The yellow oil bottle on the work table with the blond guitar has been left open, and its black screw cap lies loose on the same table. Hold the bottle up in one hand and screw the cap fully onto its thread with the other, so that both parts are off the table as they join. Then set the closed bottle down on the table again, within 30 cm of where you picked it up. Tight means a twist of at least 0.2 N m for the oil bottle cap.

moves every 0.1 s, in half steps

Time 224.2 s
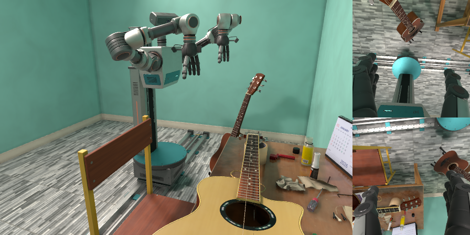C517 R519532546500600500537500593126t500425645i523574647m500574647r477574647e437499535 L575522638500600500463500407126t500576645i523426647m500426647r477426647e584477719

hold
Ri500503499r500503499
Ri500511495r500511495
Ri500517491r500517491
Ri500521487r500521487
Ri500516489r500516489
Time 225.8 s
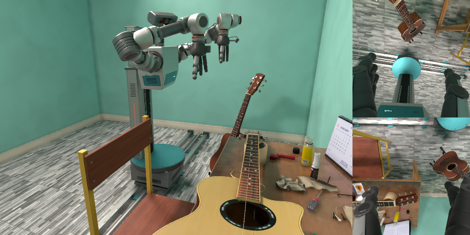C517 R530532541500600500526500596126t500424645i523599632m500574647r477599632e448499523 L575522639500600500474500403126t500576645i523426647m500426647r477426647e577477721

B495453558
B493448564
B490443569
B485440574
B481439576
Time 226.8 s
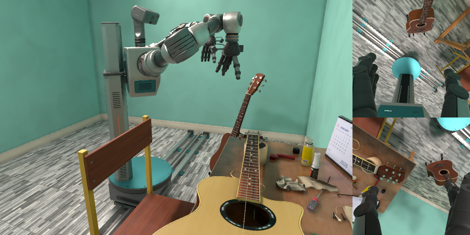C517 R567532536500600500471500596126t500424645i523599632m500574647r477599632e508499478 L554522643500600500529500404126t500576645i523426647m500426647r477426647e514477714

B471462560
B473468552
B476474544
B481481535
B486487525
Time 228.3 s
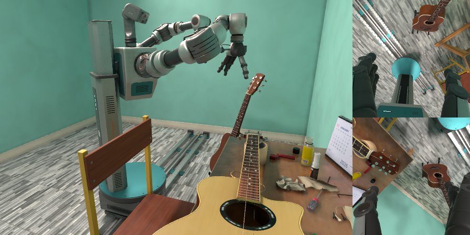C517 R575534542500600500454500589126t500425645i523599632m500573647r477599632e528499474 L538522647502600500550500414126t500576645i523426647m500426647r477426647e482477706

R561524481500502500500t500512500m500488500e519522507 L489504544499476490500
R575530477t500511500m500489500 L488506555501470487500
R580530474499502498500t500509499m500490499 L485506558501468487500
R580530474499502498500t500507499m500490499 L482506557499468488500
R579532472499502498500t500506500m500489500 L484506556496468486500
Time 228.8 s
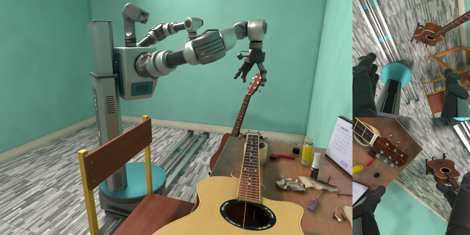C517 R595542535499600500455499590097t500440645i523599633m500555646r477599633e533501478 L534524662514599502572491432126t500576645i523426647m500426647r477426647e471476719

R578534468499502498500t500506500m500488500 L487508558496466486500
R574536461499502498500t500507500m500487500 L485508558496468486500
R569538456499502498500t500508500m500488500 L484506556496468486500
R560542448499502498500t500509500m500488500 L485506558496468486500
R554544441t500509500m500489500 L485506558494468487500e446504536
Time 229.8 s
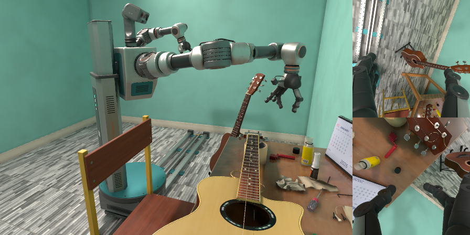C517 R624565506499600500459500591053t500460645i523599633m500531647r477599633e541508483 L526528693537593505592464485126t500576645i523426647m500426647r477426647e441482742

R530568452499502498500t500508499i500502498m500485497r500502498 L485508558490470486500
R531574462t500504500i500504496m500501500r500504496 L485508558490470486500
R529578471499502498500t500505500i500504496m500504501r500504496 L484506556488472487500
R525574479t500503500i500502498r500502498 L485506552488474487500e447520517
R520564484 L489506544491478488500
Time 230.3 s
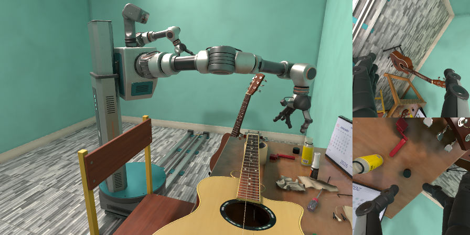C517 R632588496500600500461500592046t500466645i523597634m500530647r477597634e547514490 L522530710549587507585451517126t500576645i523426647m500426647r477426647e425489749

R515550488i500505496r500505496 L490504532493484491500
R512536491 L492504525494488493500
R507518496
hold
Ri500502498r500502498 L500500500
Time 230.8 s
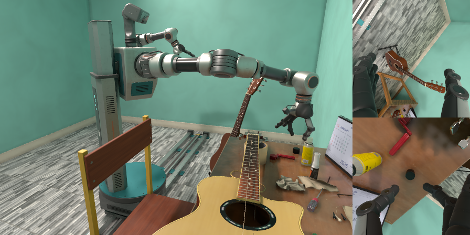C517 R634594494500600500461500592046t500467645i523601630m500530647r477601630e550517493 L521531714551585507582449525126t500576645i523426647m500426647r477426647e420492750

R499500498
R499504498t500503500m500497500
R500518500500502500500m500495499
R499534498t500509498i500499500m500486496r500499500
R499546498t500501500i500502498m500498500r500502498
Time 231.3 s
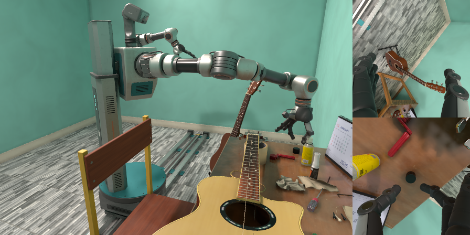C517 R634599493500600500461500592033t500472644i523599633m500522645r477599633e551519494 L521531714551585507582449525126t500576645i523426647m500426647r477426647e420493750

R499552498t500507498i500501499m500491498r500501499
R498546499t500499501i500504496m500506502r500504496
R500534500
R501524502500500500500t500497501i500503498r500503498
R500516500
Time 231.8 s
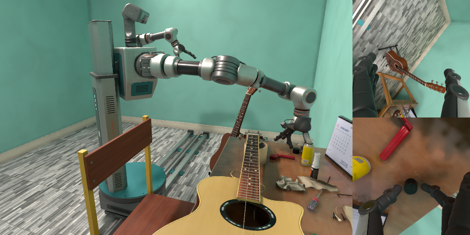C517 R634610494500600500461500592037t500472645i523599632m500527646r477599632e552524497 L521531714551586507582449525126t500576645i523426647m500426647r477426647e420493750

R500508500i500504496r500504496
Ri500503497r500503497
hold
hold
Rt500505500m500495500 L500500500500498500500
hold
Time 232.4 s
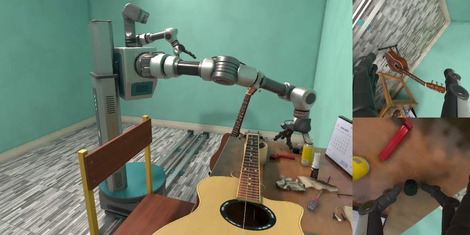C517 R634610494500600500461500592037t500472645i523602629m500526646r477602629e553524497 L521531714551585508582449525126t500576645i523426647m500426647r477426647e420492750

Rm500495500
Rt500505500m500495500
Rt500505500m500495500
Rm500495500
Rt500505500m500495500
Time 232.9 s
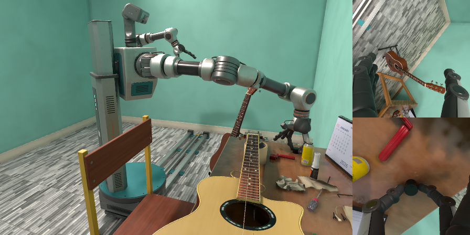C517 R634610494500600500461500592024t500478645i523602629m500520647r477602629e553524497 L521531714551585508582449526126t500576645i523426647m500426647r477426647e420492750

Rt500507498i500498502m500488496r500498502
Rt500515494i500495505m500476489r500495505
Rt500522490i500494505m500466482r500494505
R500488500i500494505m500468483r500494505 L500500506498498499500
R500464500t500523490i500494505m500467483r500494505 L497502518495492495500
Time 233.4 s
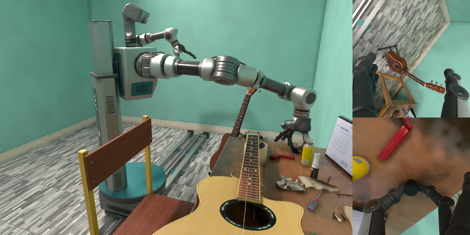C517 R634609493500600500461500592020t500480644i523597634m500518646r477597634e552524496 L521531715552585508581448527126t500576645i523426647m500426647r477426647e419493750

R500436500t500522490i500494505r500494505e492468488 L491504529492486492500
R500414500i500493505r500493505 L486506541489482489500
R499402504 L486506547488478487500
R496402509 L488506547488478487500
R494408524i500497502r500497502 L488506547486478487500
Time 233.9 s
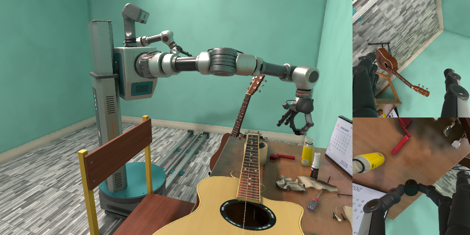C517 R634586495500600500461500592019t500481644i523589640m500518646r477589640e549515491 L518532726559580509569444546126t500576645i523426647m500426647r477426647e409500753

R489418544501498502500e488464493 L486508547484478488500
R484430562501490502500 L486508547484478488500
R482444578498478501500 L488506547486480487500
R480458586500470500500 L488506547486480487500
R479468591501468502500 L488508547484480488500
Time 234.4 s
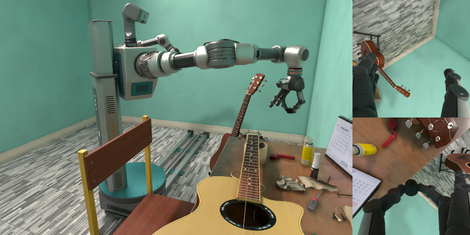C517 R630569510501600500451501587019t500481644i523587641m500518646r477587641e546508490 L515534737566575510553445565126t500576645i523426647m500426647r477426647e398508753

R476476594501468502500 L488508547484480486500
R476480596500468500500e509480518 L488506547484480486500
R476482594501470502500 L488506547482482486500
R478480593502470501500 L488506547482482486500
R478480595502468501500 L488508547482482486500
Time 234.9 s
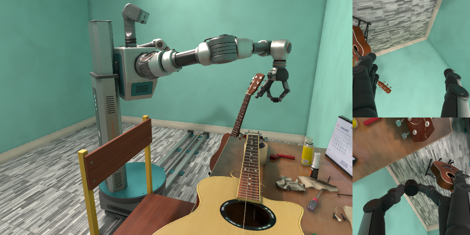C517 R623562539500600500425500566019t500481644i523587641m500518646r477587641e549504495 L512536752574567511530453583126t500576645i523426647m500426647r477426647e388514752

R476482594500468500500e518480535 L487506545482482486500
R476482596500468500500e517476539 L486506547482482486500
R476480596501468502500e518480545 L486508547482484486500
R478480595502470501500e519482547 L488508547481484484500
R478482593502470499500e517482547 L488508547481484484500
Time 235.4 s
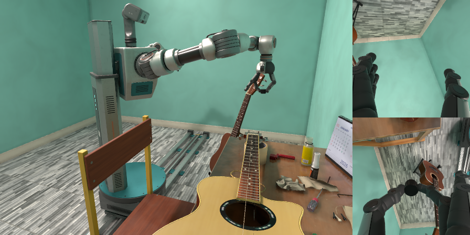C517 R616556566500600500408500540019t500481644i523587641m500518646r477587641e554498507 L509537765580558512510467594126t500576645i523426647m500426647r477426647e381519750

R476480594500468500500e517482553 L487508545480486487500
R476480594500468500500e518482559 L488506547480486487500
R478480595501468502500e515482562 L489506549479486485500
R478482595501470502500e514484565 L488508547479486485500
R479482589502472499500e510486559 L487508545480486487500
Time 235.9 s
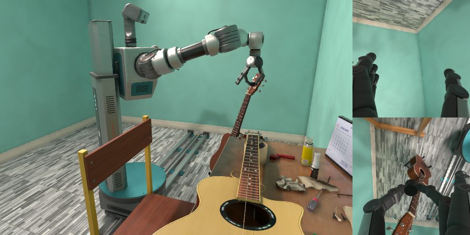C517 R610551592500600499401500510019t500481644i523587641m500518646r477587641e559493524 L505539778586550512493487599126t500576645i523426647m500426647r477426647e377522748

R480482578502474499500 L488506541482488488500
R485486564500478500500 L492504531487490489500
R489490549500484500500 L496504522490494492500
R493496529502490499500 L495502514493496496500
R497498513 L497500505
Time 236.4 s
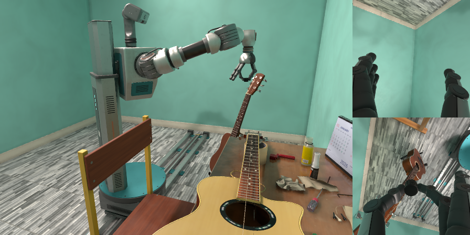C517 R606547609500600500400500492019t500481644i523587641m500518646r477587641e561491536 L503540787588545513485501599126t500576645i523426647m500426647r477426647e375523748

hold
R499500498500500500500
hold
B500500498
B499499493
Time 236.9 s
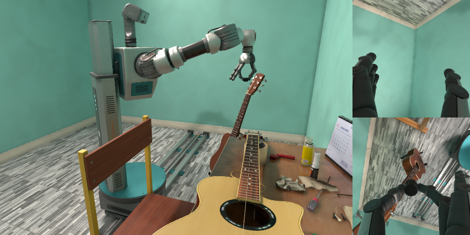C517 R606547608500600500400500492019t500481644i523587641m500518646r477587641e561491535 L504540786589544513485501599126t500576645i523426647m500426647r477426647e375523748

B497498486
B495496479
B494494471
B493493464
B492492458
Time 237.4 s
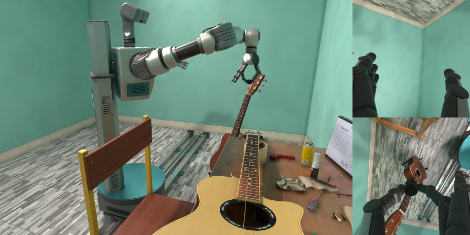C517 R605547585500600500400500502019t500481644i523587641m500518646r477587641e553491520 L523540773589544503496501600126t500576645i523426647m500426647r477426647e389523748

B490490452
B489488446
B488486441
B488484436
B488482432
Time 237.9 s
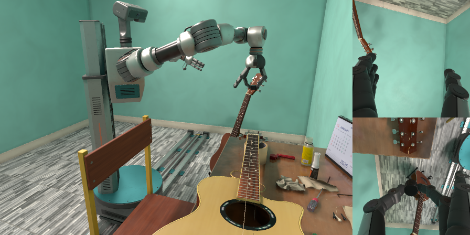C517 R596547541500600500403500522019t500481644i523587641m500518646r477587641e531491485 L553540742588544485516501599126t500576645i523426647m500426647r477426647e419523744

B487480428
B488478425
B489476423
B490475421
B491474419
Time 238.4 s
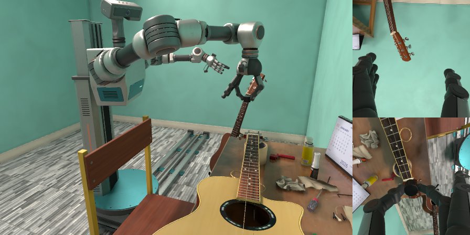C517 R568547473500600500415500553019t500481644i523587641m500518646r477587641e492491445 L591540677579545458547501588126t500576645i523426647m500426647r477426647e461523725

L500500500499500498500 B493473419
B495472419
L500500500 B496472420
B498473422
B500474424
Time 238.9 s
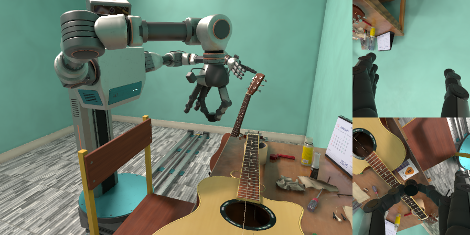C517 R524547416500600500435500576019t500481644i523587641m500518646r477587641e443491413 L610540603562544435572500569126t500576645i523426647m500426647r477426647e501523689

B502476426
B503477430
B503479434
B504481438
B505484443
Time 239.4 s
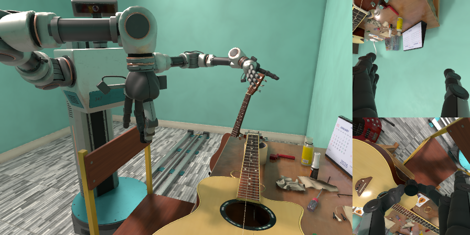C517 R484547383500600500455500589019t500481644i523587641m500518646r477587641e399491398 L611540544545544422586500550126t500576645i523426647m500426647r477426647e528523649

B505486449
R502500501501500502500 B505488455
B505490462
B504491468
B503493475
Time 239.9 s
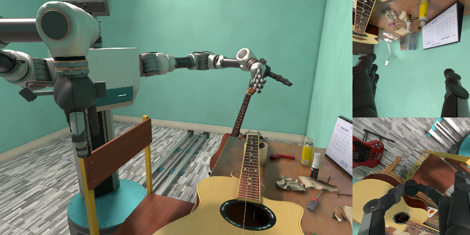C517 R452547365500600500472500596019t500481644i523587641m500518646r477587641e373491395 L606540501531544416594500534126t500576645i523426647m500426647r477426647e541523621

B502496482
B501498489
hold
hold
hold
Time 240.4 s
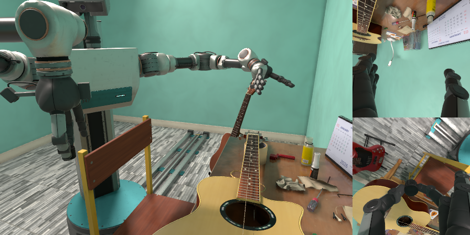C517 R447547363500600500474500597019t500481644i523587641m500518646r477587641e367491395 L604540495528544415595500532126t500576645i523426647m500426647r477426647e544523614

hold
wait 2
Li500494498r500494498
Li500485492r500485492
Li500484492r500484492
Li500478485r500478485
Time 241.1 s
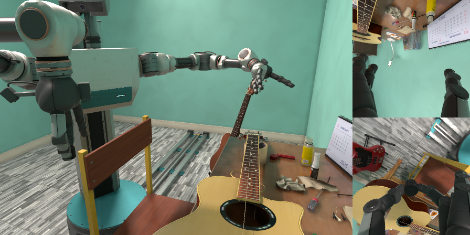C517 R447547363500600500474500597019t500481644i523587641m500518646r477587641e367491395 L604540495528544415595500532126t500576645i523411640m500426647r477411640e544523614

Li500485489r500485489
Li500489491r500489491
Li500495496r500495496
hold
L504504499t500497500m500503500
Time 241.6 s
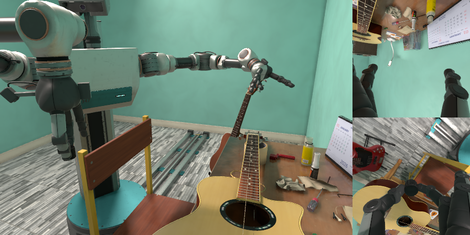C517 R447547363500600500474500597019t500481644i523587641m500518646r477587641e367491395 L604540495528544415595500532126t500576645i523397629m500426647r477397629e544523614

L516520491t500491500m500509500
L528538482t500488500m500512500
L545556473t500489500m500511500
L554568469t500491500m500511500
L556576468t500493500m500511500
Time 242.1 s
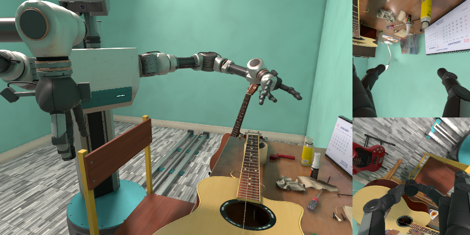C517 R447547363500600500474500597019t500481644i523587641m500518646r477587641e367491395 L615554488528544415595501531100t500561646i523397629m500443647r477397629e548523606

L554580471499500498500t500494500m500511500
L547586475t500494499m500511499
L538590479t500493499m500511500
L527584486t500492499m500512500
L516574491500500500500t500492499m500505500
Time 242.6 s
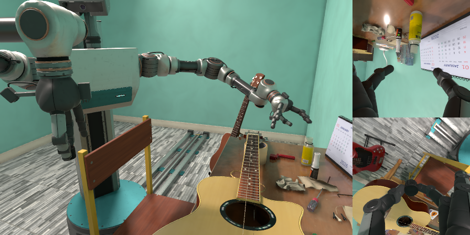C517 R447547363500600500474500597019t500481644i523587641m500518646r477587641e367491395 L626577483527544414595500530074t500552645i523397629m500460647r477397629e554531593

L509556495t500491500m500505500
Rt500521491m500466482 L505540496t500491500m500504500
L501520498t500491500
Lt500501500m500501500
Lt500495500i500502502m500512498r500502502
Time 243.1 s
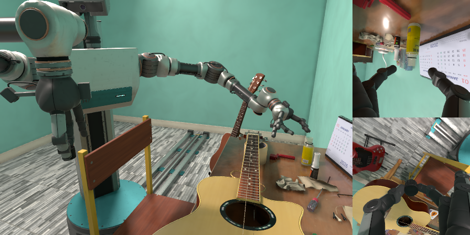C517 R447547363500600500474500597019t500481644i523587641m500518646r477587641e367491395 L627584482527544414595501530062t500543645i523397629m500464647r477397629e554536590

Lt500497500i500499500m500501500r500499500
Lt500495500
L501502498t500495500m500498501
L505512488t500495500
L508522477t500499500m500503500
